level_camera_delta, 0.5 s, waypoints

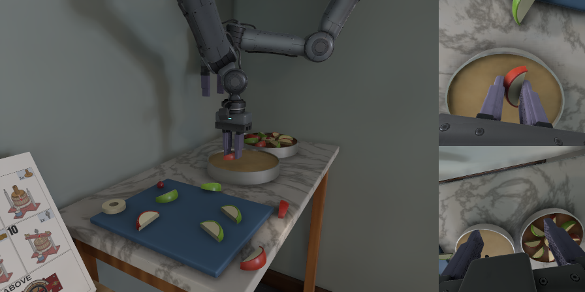R -21 121 1100, 0 100 0, 50 0 87, 94. L 41 269 820, 0 100 0, -86 0 51, 25. Base. Camera 351, 0 29 96, 100 0 0

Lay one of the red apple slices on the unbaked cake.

R500500500 L500521499500500500499
